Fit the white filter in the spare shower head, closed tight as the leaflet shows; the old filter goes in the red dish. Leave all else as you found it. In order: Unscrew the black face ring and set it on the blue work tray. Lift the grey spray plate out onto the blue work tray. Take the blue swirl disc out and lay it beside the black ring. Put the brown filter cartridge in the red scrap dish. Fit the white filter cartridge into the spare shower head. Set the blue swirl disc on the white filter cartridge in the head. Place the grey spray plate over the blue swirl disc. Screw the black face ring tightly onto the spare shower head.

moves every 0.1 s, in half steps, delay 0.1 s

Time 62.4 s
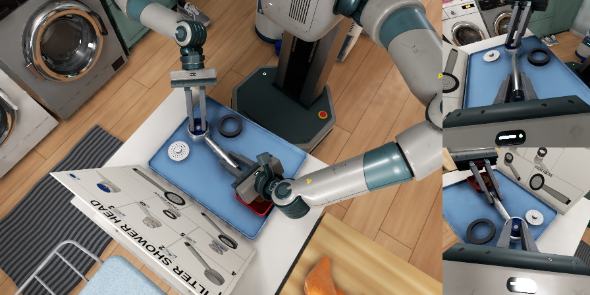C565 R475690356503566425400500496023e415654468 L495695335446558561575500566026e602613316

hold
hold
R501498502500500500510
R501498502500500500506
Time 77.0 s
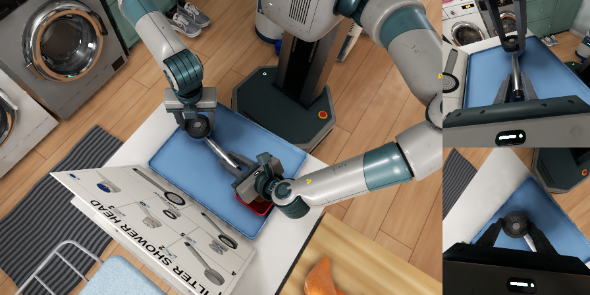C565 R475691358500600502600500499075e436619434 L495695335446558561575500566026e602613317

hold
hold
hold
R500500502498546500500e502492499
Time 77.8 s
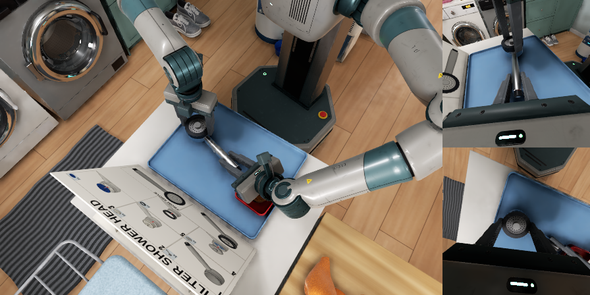C565 R475691358500600501582500443075e436617434 L495695335446558561575500566026e602613316

R500500502500646502500e509478498
R500500502500646502500
R500500502500646502500
R500500502500646502500
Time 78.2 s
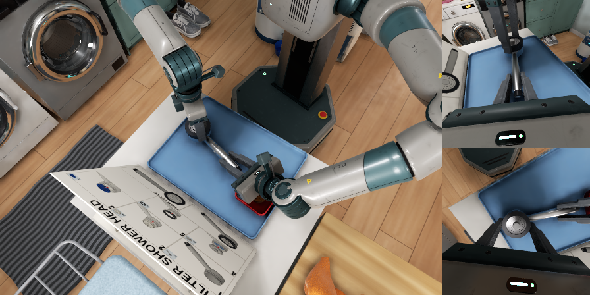C565 R474691359501600500513500401075e437613435 L495695335446558561575500566026e602613316

R500500502500646502500e511474498
R500500502500648500500
R501500502500648500500
R501500502502646500500e517470496
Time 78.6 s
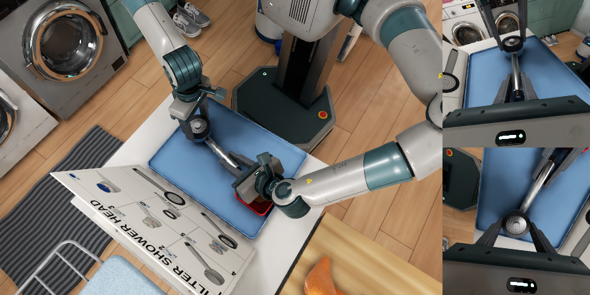C565 R474691359501600500435500424075e439608435 L496695335446558561575500566026e602613316

R501500504502646500500
R501500502502646500500
R501500502500646500500
R501500502500646500500
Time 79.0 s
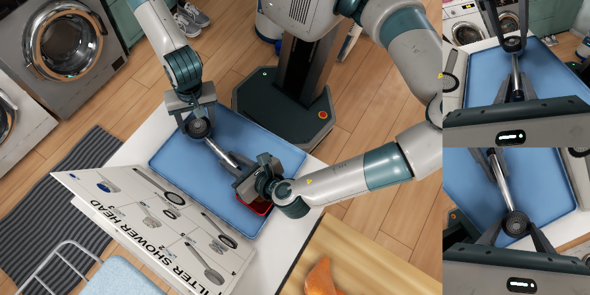C565 R475691359500600500400500497075e441603435 L496695335446558561575500566026e602613316

R501500502500646500500e524466493
R501500502500646500500
R501500502500646500500
R501500502500646498500
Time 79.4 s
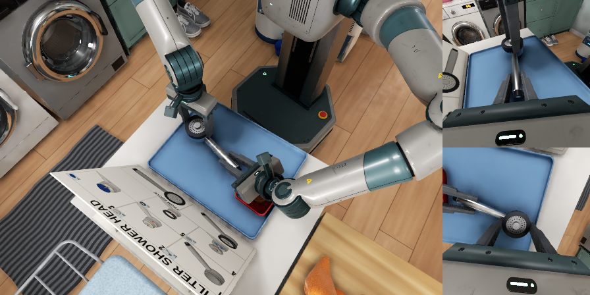C565 R475691359500600500431500572075e445596434 L496695335446558561575500566026e602613316

R501500502500640498500
R501500502500600498500
R501500502500556498500
hold
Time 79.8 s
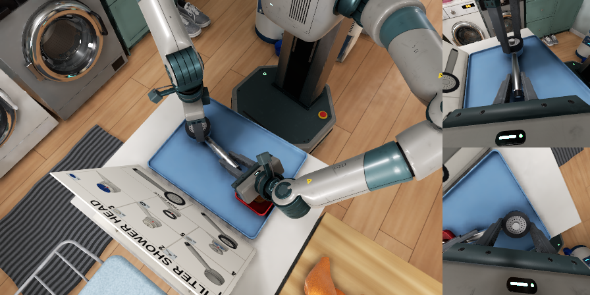C565 R475691358500600500487500599075e449591434 L496695335446558561575500566026e602613317

hold
hold
hold
R501500502500498500513
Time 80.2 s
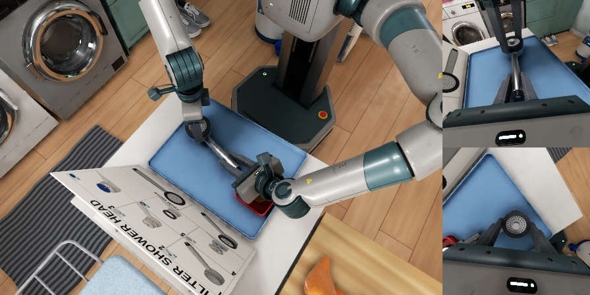C565 R475691358500600500490500599075e449591434 L496695335446558561575500566026e602613317

hold
hold
hold
R499496504498474500500
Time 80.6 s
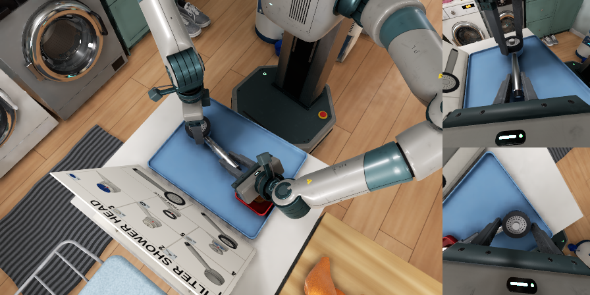C565 R475691358500600500489500599088e450591433 L496695335446558561575500566026e602613317

R499498504498432500500e484522500
R499498504500390500500
R500498502500366500500
R500498502500358500500
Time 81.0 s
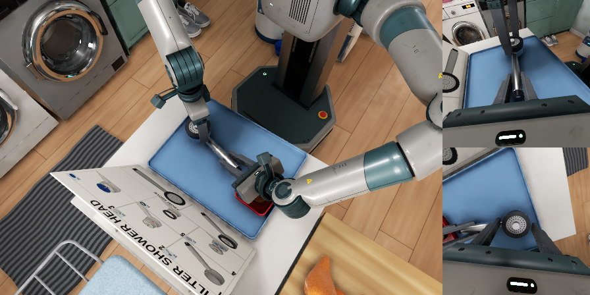C565 R475691359500600500443500582088e446595434 L496695335446558561575500566026e602613317

R500498502500356500500
R500498502500354500500e478544499
R500498502500354500500
R500498502500354500500
